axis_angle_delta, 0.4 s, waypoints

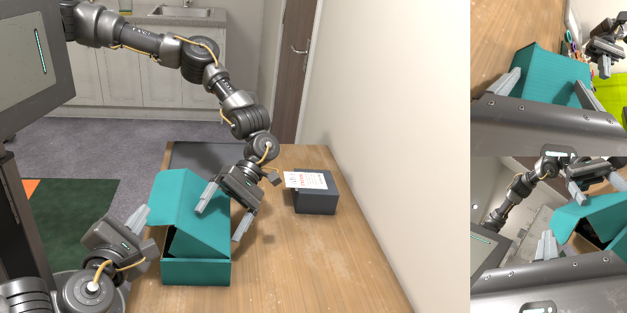R 475 -144 192, -5 100 -5, 72 0 -69, 0. L 602 -43 108, -28 -84 -46, -69 -16 71, 106. Base. Camera 738 -607 644, -16 83 -53, 97 22 5

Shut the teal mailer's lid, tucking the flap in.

right position: -3.2 3.7 -2.4; rotation: -0.16 -0.97 -0.16 21.4
left position: 0.0 0.0 -0.1; rotation: 0.54 -0.84 -0.09 0.2
base: 0.0 0.0 0.0
